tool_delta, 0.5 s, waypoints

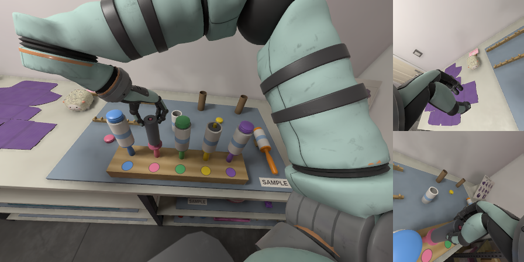R -100 253 265, 0 100 -2, 83 1 56, 28, tips 14 19 105, 18 59 105, 3 60 106. L -490 208 235, -1 100 2, 47 2 -88, 27, tips 13 -19 104, 18 -59 105, 3 -59 105. Base. Head -29 37. Camera 1305, 7 73 68, 100 -10 0

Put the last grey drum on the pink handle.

R501500513500500500485t499510497i500495499m500495499 L500500500500500500501t500501500i500500500m500501500 B500500500
